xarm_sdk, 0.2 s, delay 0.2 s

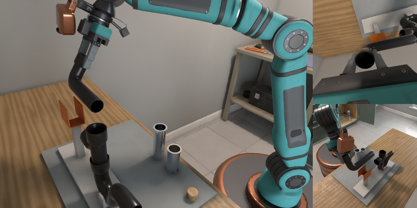R 556 -650 295, 44 -16 -88, 33 94 0, 46. Camera 985 -118 529, -74 -46 -50, -55 84 4
arm.set_servo_cartesian([555.5, -650.0, 295.1, -180.0, 28.1, 160.5])
arm.set_gripper_position(354)

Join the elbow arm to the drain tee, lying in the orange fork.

arm.set_servo_cartesian([600.4, -665.9, 301.2, -179.7, 16.0, 160.5])
arm.set_gripper_position(276)
